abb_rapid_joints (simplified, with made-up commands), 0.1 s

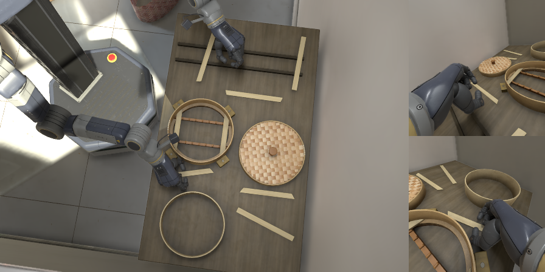R joints 3 27 -26 76 -13 -61 79, 632 -99 4, 33 37 -87, 75 -67 0, 11, tips 17 28 106, 18 65 107, 6 44 74, -10 40 66, -22 39 60. L joints 81 44 -79 106 51 -46 18, 544 257 133, 36 -36 -86, -93 -5 -36, 8, tips 18 -30 106, 18 -64 108, 6 -43 74, -10 -40 66, -21 -39 60. Torso joints 558. Base. Camera 810 -209 1463, -14 17 -98, 80 60 -1
T_ROB_R: MoveAbsJ [3.4,27.2,-26.4,76.1,-13.3,-61.1,78.9], v10, fine, tool0;
T_ROB_R: g_MoveTo 11.4;
T_ROB_R: Set_thumb [17.0,28.0,105.9];
T_ROB_R: Set_index [17.6,65.3,107.4];
T_ROB_R: Set_middle [6.3,43.6,74.1];
T_ROB_R: Set_ring [-10.1,40.2,65.9];
T_ROB_R: Set_little [-21.6,39.3,59.5];
T_ROB_L: MoveAbsJ [80.7,43.6,-79.4,105.5,50.9,-46.5,17.8], v10, fine, tool0;
T_ROB_L: g_MoveTo 8.1;
T_ROB_L: Set_thumb [17.6,-30.3,106.3];
T_ROB_L: Set_index [18.1,-63.6,107.8];
T_ROB_L: Set_middle [6.3,-43.2,73.9];
T_ROB_L: Set_ring [-9.5,-40.0,65.9];
T_ROB_L: Set_little [-20.9,-39.3,59.8];
Set_torso [557.7];
Set_base [0.0,0.0,0.0];

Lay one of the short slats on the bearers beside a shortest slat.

T_ROB_R: MoveAbsJ [3.3,26.8,-26.4,75.4,-13.7,-60.1,79.4], v50, fine, tool0;
T_ROB_R: g_MoveTo 11.6;
T_ROB_R: Set_thumb [17.0,28.5,105.2];
T_ROB_R: Set_middle [6.3,43.6,74.3];
T_ROB_R: Set_ring [-10.2,40.2,65.9];
T_ROB_R: Set_little [-21.4,39.3,59.7];
T_ROB_L: MoveAbsJ [80.8,43.6,-79.4,105.5,50.9,-46.5,17.8], v10, fine, tool0;
T_ROB_L: g_MoveTo 8.0;
T_ROB_L: Set_thumb [17.6,-29.7,106.6];
T_ROB_L: Set_index [18.1,-63.6,107.7];
T_ROB_L: Set_middle [6.3,-43.3,73.7];
T_ROB_L: Set_ring [-9.6,-40.0,65.6];
T_ROB_L: Set_little [-20.7,-39.4,60.0];
Set_base [0.0,-0.3,0.0];
